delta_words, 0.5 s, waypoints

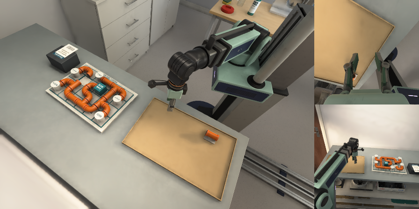R 116 588 402, 0 100 0, 2 0 100, 46. Base. Camera 711, 8 83 55, 100 -10 0

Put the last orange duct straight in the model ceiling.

R right 182 down 23 near 91 cw 24 B500500500
